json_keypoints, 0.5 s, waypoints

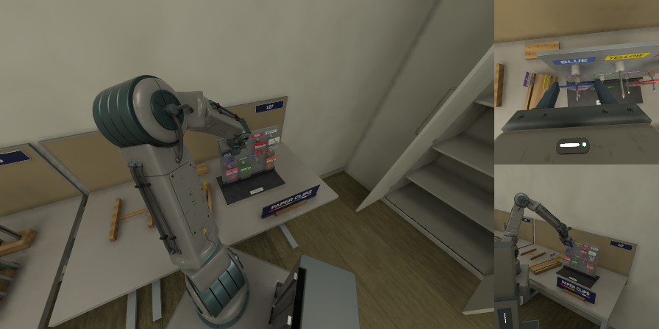R 247 -478 296, 40 -39 -83, -71 -71 -1, 69. Base. Head -69 43. Camera -46 71 787, 26 -69 -68, -94 -35 0
{"arm": {"points": [199.7, -431.4, 395.4, 278.8, -446.5, 296.0, 216.0, -509.5, 295.3]}, "base": [0.0, 0.0, 0.000], "head": [-1.210, 0.747]}

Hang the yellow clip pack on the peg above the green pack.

{"arm": {"points": [167.5, -386.2, 452.2, 249.1, -413.2, 357.3, 175.3, -462.3, 349.6]}, "head": [-1.207, 0.747]}
